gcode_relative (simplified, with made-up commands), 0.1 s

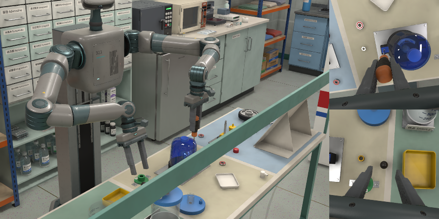R 588 -271 104, 34 -2 -94, -7 -100 0, 58. L 621 72 189, 0 0 -100, -1 -100 0, 29. Base. Camera 1623 -1442 1020, -57 73 -38, 78 63 3

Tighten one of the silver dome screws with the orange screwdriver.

T2 G91 G1 X0.0 Y0.0 Z0.0 A0.0 B0.0 C-12.2 S19.1
